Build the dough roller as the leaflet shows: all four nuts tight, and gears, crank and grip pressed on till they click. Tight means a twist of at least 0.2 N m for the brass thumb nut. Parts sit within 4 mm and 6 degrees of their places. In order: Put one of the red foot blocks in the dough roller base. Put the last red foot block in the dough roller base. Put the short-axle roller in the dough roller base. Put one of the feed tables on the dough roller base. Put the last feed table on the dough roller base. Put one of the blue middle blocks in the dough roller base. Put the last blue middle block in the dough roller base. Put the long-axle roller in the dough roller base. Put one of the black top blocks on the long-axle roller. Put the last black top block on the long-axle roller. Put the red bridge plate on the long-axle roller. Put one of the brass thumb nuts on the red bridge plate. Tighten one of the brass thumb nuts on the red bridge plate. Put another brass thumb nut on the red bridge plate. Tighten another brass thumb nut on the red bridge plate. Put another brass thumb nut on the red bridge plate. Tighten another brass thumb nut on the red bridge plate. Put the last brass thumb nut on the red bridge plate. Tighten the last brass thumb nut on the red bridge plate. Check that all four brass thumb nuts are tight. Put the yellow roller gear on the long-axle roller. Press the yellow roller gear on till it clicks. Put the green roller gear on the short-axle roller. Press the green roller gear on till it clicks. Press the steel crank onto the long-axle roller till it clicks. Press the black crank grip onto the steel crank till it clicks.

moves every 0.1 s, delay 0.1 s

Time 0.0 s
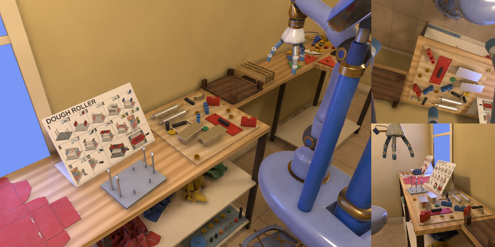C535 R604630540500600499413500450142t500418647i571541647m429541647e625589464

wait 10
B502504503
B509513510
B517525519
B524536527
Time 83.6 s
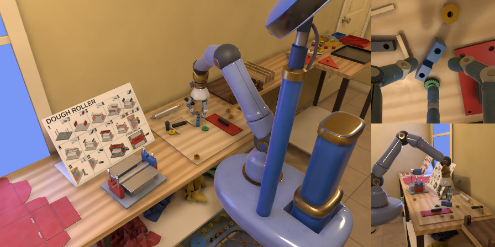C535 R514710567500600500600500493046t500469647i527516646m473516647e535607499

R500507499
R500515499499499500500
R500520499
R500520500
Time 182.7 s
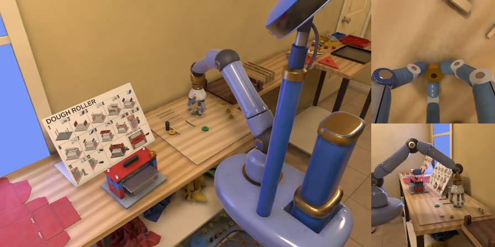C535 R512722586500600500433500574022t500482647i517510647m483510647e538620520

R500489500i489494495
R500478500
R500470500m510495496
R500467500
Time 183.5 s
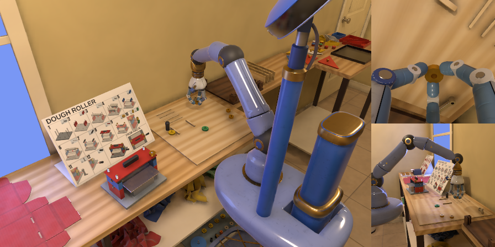C535 R511705586500600500433500574020t500483646i516509646m484509646e541614515

hold
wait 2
B500501500
B500508500
B501520500
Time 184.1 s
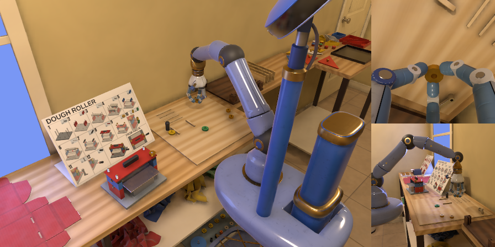C535 R511703586500600500433500574020t500483646i516509646m484509646e541614515

B501530499
B500532499
B500525499
B500513500
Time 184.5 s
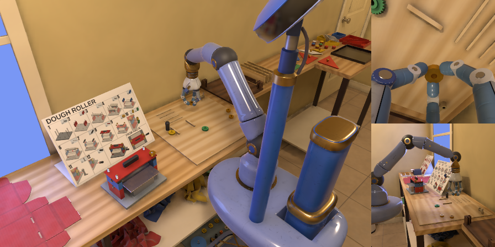C535 R503704579500600500433500574020t500483646i516509646m484509646e533614508

hold
hold
hold
hold
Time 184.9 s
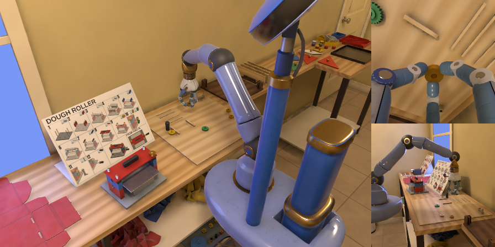C535 R501704577500600500433500574020t500483646i516509646m484509646e531614506

hold
hold
R498488496500497500500
R494477490500491500500
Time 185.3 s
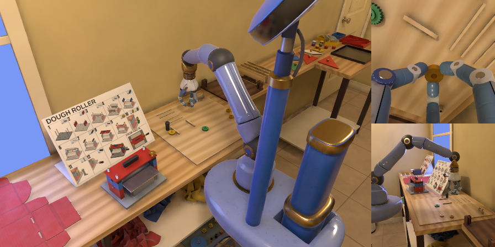C535 R501703577500600500433500574020t500483646i516509646m484509646e531614506

R485476475500477500500
R477482461500464500500
R471488452500455499500
R468493448500452499500
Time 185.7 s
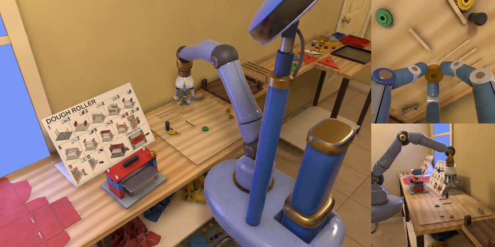C535 R494694565500600501409499542020t500483646i516509646m484509646e533607499

R468496448499451499500
R468496448499451499500t500507497m511495495
R468496447499451500500
R468496448499452500500
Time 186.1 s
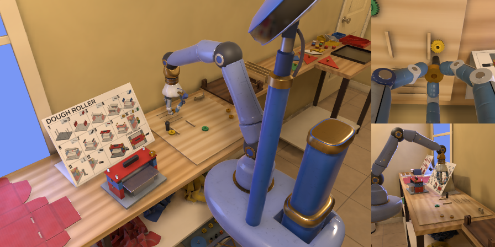C535 R480692542500600501405501470020t500483646i516509646m484509646e534601489

R468496448499451500500
R468496448500451500500
R468496447500451500500
R468496447499451499500
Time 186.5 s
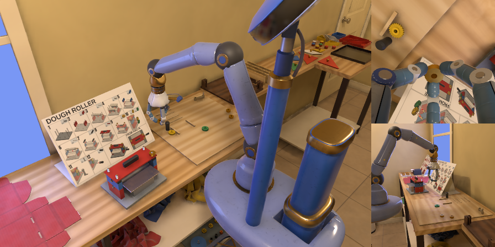C535 R467691519500600501449501414020t500483646i516509646m484509646e534599482

R468497448499451499500
R467497447499450500500
R468496447499451501500
R469496448499452500500
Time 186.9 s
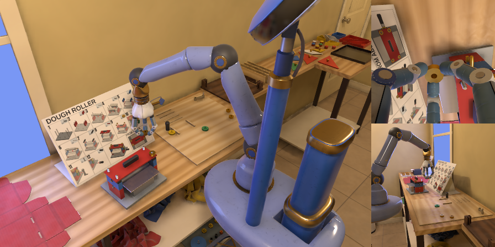C535 R453689496501600500520500402020t500483646i516509646m485509646e529600480

R468497447500451500500
R468497448500451500500
R469496448499451501500
R469496448499452501500
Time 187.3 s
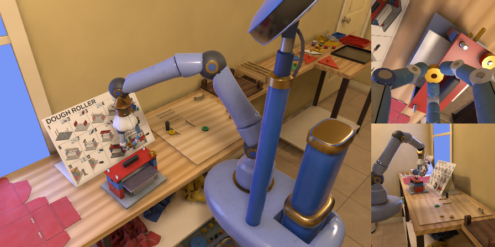C535 R440688473501600501581499441020t500483646i516509646m485509646e520605478

R470497451499455500500
R472499455499458500500
R480504467499469501500
R488508479500480501500
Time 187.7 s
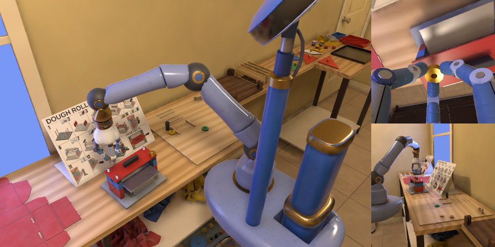C535 R428687453502600500600498501020t500483646i516509646m485509646e507614475

R494506490500490501500
hold
hold
hold
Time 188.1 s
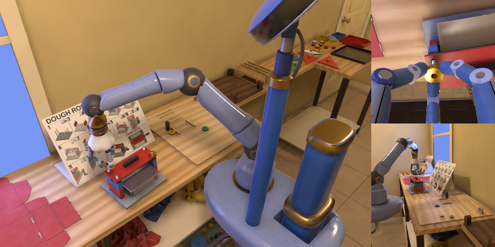C535 R425689449501600500599499514020t500483646i516509646m485509646e503617473

hold
hold
hold
R501500500
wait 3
R499500501
R499501501499501499500
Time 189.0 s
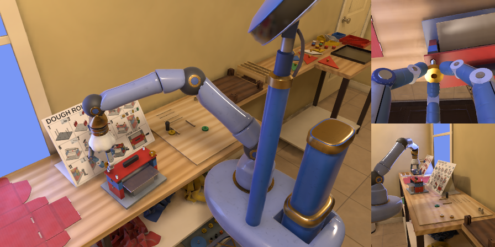C535 R426689449501600500599499514020t500483646i516509646m485509646e503617473

R499503501
R500505500
R500505500
R500505500e501498497
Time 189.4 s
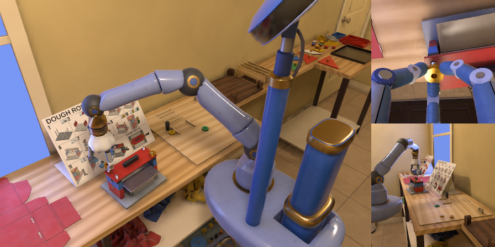C535 R425691450502600499599499513020t500483646i516509646m485509646e502618473

R501504500e501498497
R501503500
R500502500
hold
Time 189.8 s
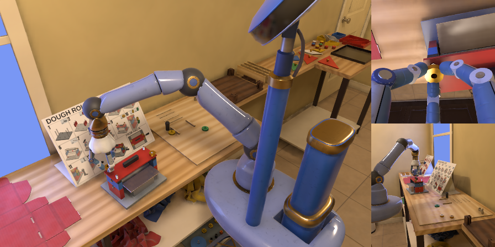C535 R425693450502600499599499513020t500483646i516509646m485509646e502618473

hold
hold
R500502500501500501500
R500504500501500502500
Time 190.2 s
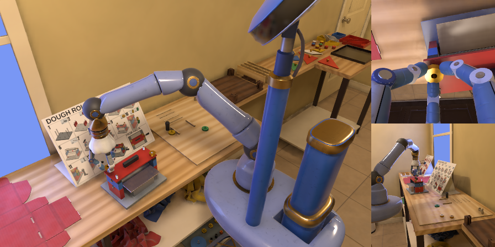C535 R425693450502600499599499513020t500483646i516509646m485509646e502618473

R501505500
R500504500500502500500
R500502500500513500500
R500501501500526500500
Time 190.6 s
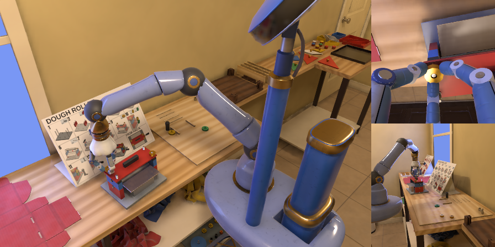C535 R425695449500600500599500512020t500483646i516509646m485509646e503617472

R500501501500540500500t501507497i489495495m510493495
R500501501500551500500
R501501501500556500500
R500501501500557500500
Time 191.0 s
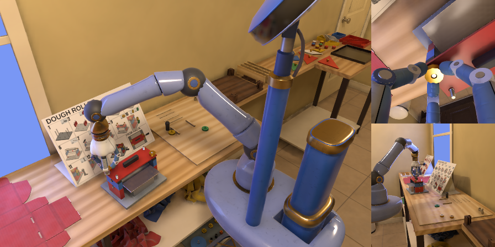C535 R425695450500600500591500458020t500483646i516509646m485509646e503616469

R500501501500557500500
R501500501499556500500
R501501501499556500500
R501501501500557500500
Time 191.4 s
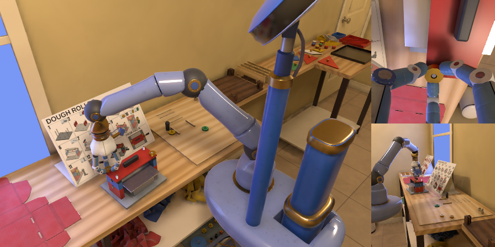C535 R425695450500600500540500408020t500483646i516509646m485509646e504614465

R501500501500557500500
R501501501500556500500
R501501500500556500500
R500500500499556500500
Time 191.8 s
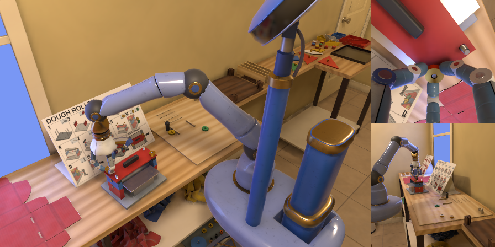C535 R426695450500600500458500409020t500483646i516509646m485509646e505613460

R500500500499556500500
R500500500500557500500
R500500500500557500500
R500501500500556500500
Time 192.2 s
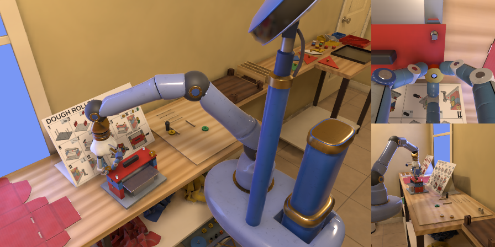C535 R426695450500600500402500480019t500483646i516509646m485509646e505613456

R500501500499557500500
R500500500499556500500
R500500500500556500500
R500500500500557500500t501508497i488496495m509495495
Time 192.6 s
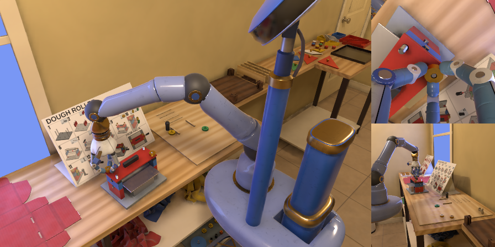C535 R426695450500600500419500559020t500483646i517509646m485508646e505613452

R500500500500557500500e500502485
R500501501500556500500
R499501500500556500500
R499500501500556500500
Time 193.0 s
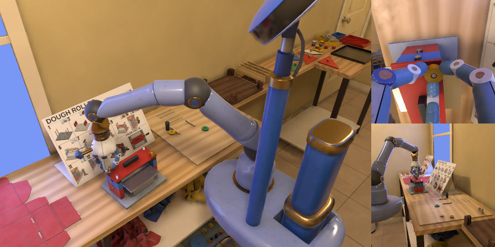C535 R426695449500600500490500600020t500483646i516509646m485508646e505613446

R499500501500557500500
R500500501500557500500
R500500501500556500500
R500501501500554500500
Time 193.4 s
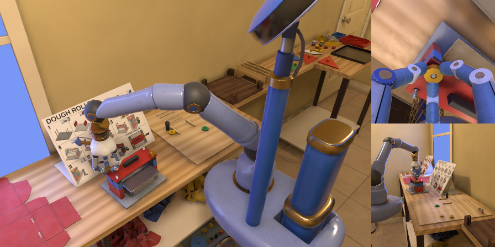C535 R426695449500600500567500574020t500483647i515509646m484508646e505615442

R500500501500545500500
R500500501500535500500
R500500501500519500500
R500500501501507500500
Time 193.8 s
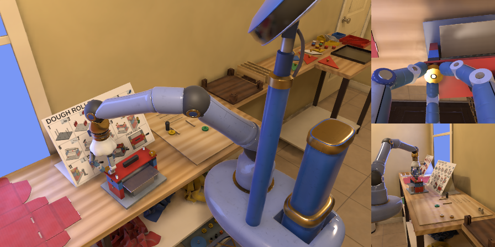C535 R425695449500600500599500515020t500483646i515510646m484508646e504616438

Rt501507496i490494495m511495495
hold
Rt501506497i492495496m508496496
R500498500t500502500i497498499m503499499
R500496500500497500500t500500501i500501500m499500500
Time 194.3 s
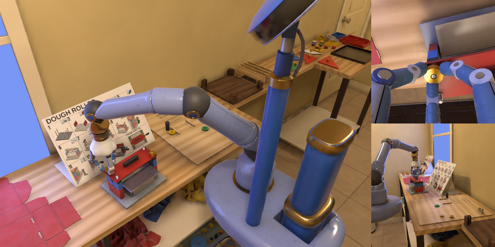C535 R425695449500600500600500509020t500483646i515510646m483508646e504616437

R500495500500486500500t500499500i501501500m499501500
R500495500500474500500t500498500i501501500m499501500
R501497500500460500500t500497499i502501499m499501499
R501499500500449500500t500494500i505502500m496503500
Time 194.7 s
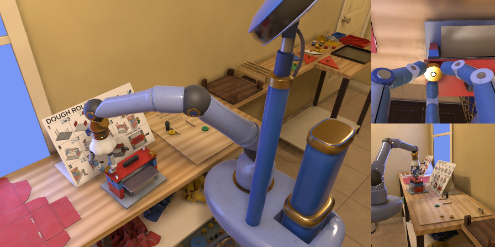C535 R425694450500600500594500535025t500481647i517511647m481510647e505616439

R500500500500444500500t500494500i505502500m496503500
R500500499500443500500
R501499500500443500500
R501499500500443500500
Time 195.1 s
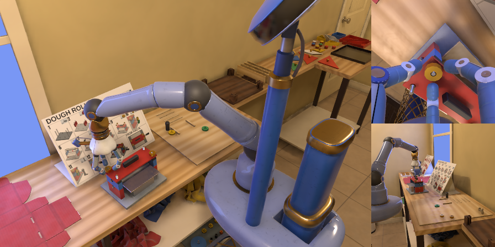C535 R426694449500600500537500593035t500474647i522513646m478512646e505614443

R501500500500445500500
R500500500500445500500e500499507
R501500501501444500500
R501500500501443500500
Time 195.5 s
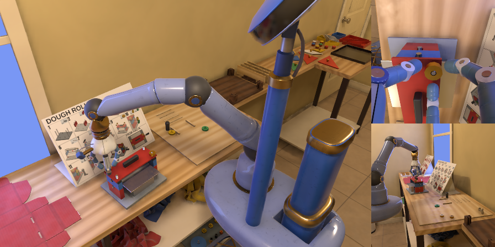C535 R426694449500600500457500590036t500474647i522513646m477513646e505613448

R501499501500444500500
R500500501500444499500
R500500501500444499500
R500500500500444500500
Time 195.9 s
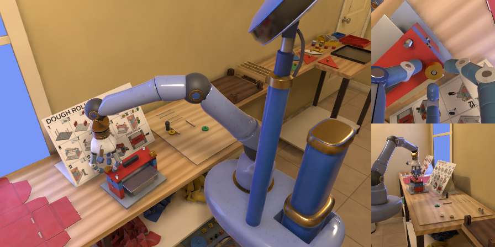C535 R426694450500600500404500528036t500474647i522513646m477513646e506612452

R500499501500444500500
R500500501501444500500
R500501500501444500500
R500500500500443500500
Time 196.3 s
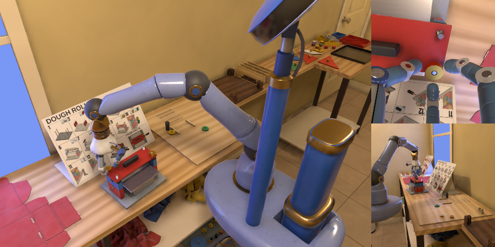C535 R426694450500600500415500448036t500474647i522513646m477513646e505612457

R500499501500444500500
R499500500500444500500
R499500500501444500500
R500500500501444500500
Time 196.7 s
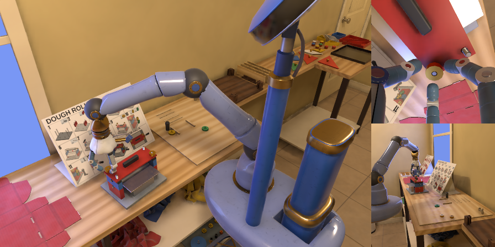C535 R426694450500600500482500402036t500474647i522513646m477513646e505613462

R500500500500444500500
R500500500500443500500
R500499500501444500500
R500500499501444500500
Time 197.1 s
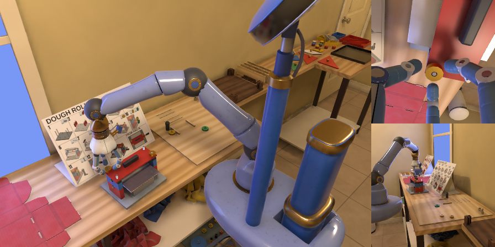C535 R425694450500600500561500420036t500474647i522513646m477513646e504615467

R500501499500443500500e498504507
R500502500500446500500t500503500i498498500m502499500
R500503499500454500500t500509500i493496500m507496500
R500503499500466500500t500511500i490494500m510495500
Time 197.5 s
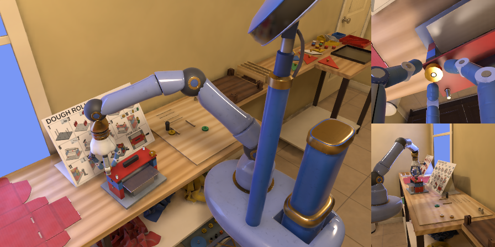C535 R425694450500600500599500489033t500476647i521512646m478512646e503616470

R500502500500481500500t500503499i496498499m504498499
Rt500505497i493496496m507496496
Rt500508496i490493494m511495494
R500500500t500505498i494495497m507498497
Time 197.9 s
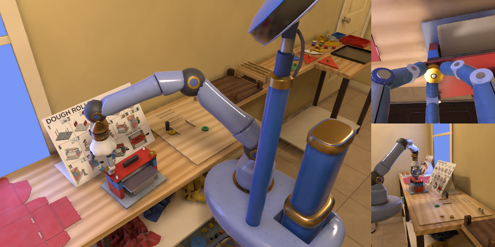C535 R425695450500600500599500513021t500482646i516510646m483508646e503617472

R500500500500502500500
R500500500500513500500m507498497
R500500500500526500500
R500499501500540500500i493496497
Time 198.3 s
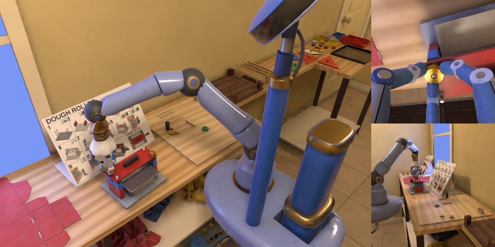C535 R425695450500600500600500500020t500483646i516509646m484509646e503617472

R501500501500551500500i492496496
R501500501500556500500t500505498i491495496m508496497
R501499501500556500500t500506497i490495495m509495496
R500500501500556500500t500507497
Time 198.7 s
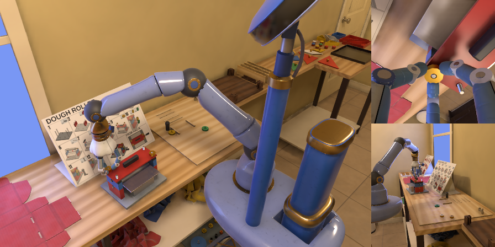C535 R425695450500600500574500432020t500483646i516509646m484509646e503616468

R501500501499557500500
R501499501499557500500
R501499501500556500500
R501500500500556500500
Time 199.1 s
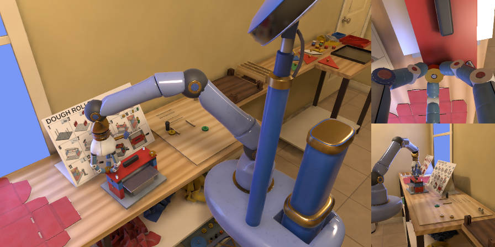C535 R426695450500600500499500400020t500483646i516509646m484509646e504614464

R501500500500556500500
R501499500500557500500
R501499500500557500500
R501499500500556500500
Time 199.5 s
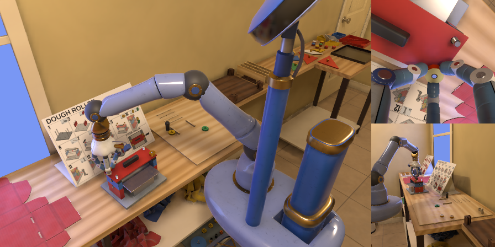C535 R426695450500600500425500434020t500483646i516509646m484509646e505613459

R500499500499557500500
R500499500499556500500
R500499499500556500500
R500500499500557500500i488495495m508494496
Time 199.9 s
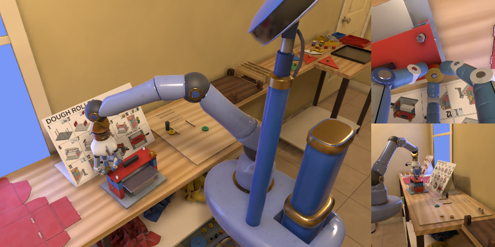C535 R426695450500600500401500511020t500483646i517509646m485509646e505613455

R500500500500556501500
R500499500500556501500e501499485
R500499500500557500500
R499500500500556500500
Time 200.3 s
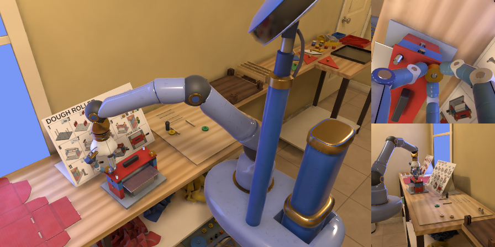C535 R426695449500600500442500582020t500483646i516509646m484508646e505613449

R499500500500556500500
R500499500500556500500
R500499500500556500500
R500500500500556501500
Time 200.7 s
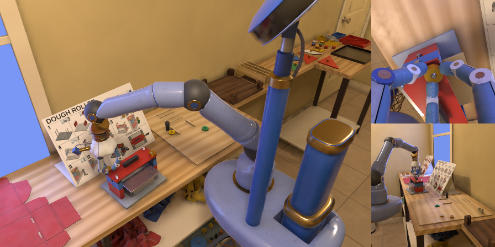C535 R426695449500600500522500598020t500483646i516509646m484508646e505614445

R500500501500556501500
R499499501499557500500
R499499501499554500500
R500500501500545500500
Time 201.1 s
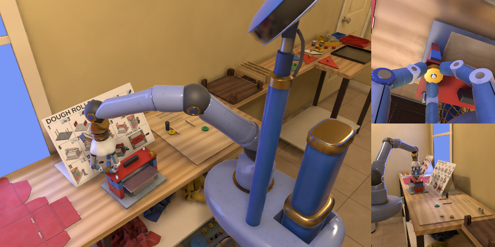C535 R425695449500600499587500549020t500483646i515509646m483508646e505615440

R500500500500534500500t500506497i491494495m510496495
R500499500500519500500
hold
hold
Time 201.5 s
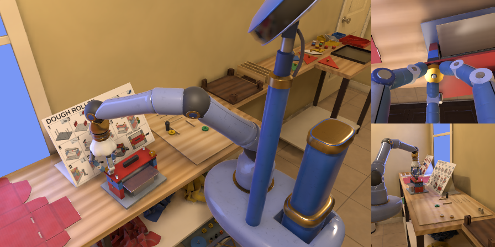C535 R425695449500600500600500510020t500483646i516509646m484509646e504616437

R500498501t500505498i492496496m507497497
R500496501500498500500t500502499i497499499m502499499
R500495501500488500500t500499500i501500500m499500500
R500495500501474500500t500499500i501500500m499500500
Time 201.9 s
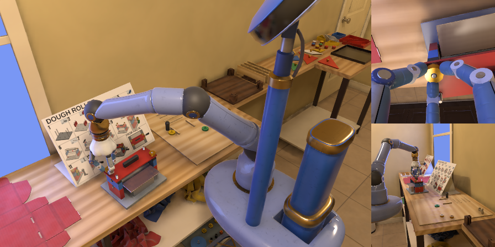C535 R425695449500600500599500513021t500482646i516510646m483509646e504616437

R501497500501459500500t500498500i502500500m499501500
R501499500500449500500t500497500i502501500
R501500500500444500500t500495500i504502500m497503500
R501500500500443500500t500495500i504503500
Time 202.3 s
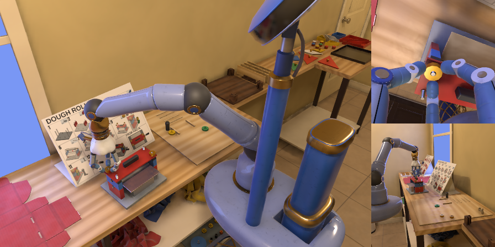C535 R426694449500600500572500569026t500480646i519510647m481510646e505615441

R501499499500444500500t500496500e500498507
R500499500500444500500m498502500
R500500500501444500500t500499501
R501500501501444500500
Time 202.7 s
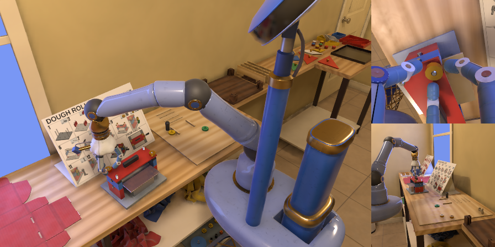C535 R426694449500600500497500600034t500475646i522513647m478513646e505613445

R501500501500444500500
R501500500500444500500
R500500501500443500500
R500499500501444499500
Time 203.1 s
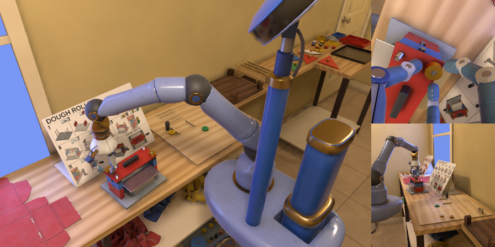C535 R426694449499600500424500565035t500475647i522513647m478513646e506612449

R500499501501444499500
R500500501500444500500
R500500501500444500500
R500500501500444500500
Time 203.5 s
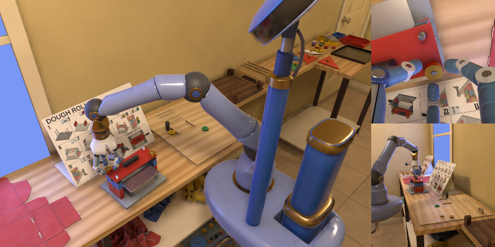C535 R426694450500600500401500487035t500475647i522513647m478513646e505612454

R500500500500444500500
R500500500501443500500
R500500500501443500500
R500500500500444499500
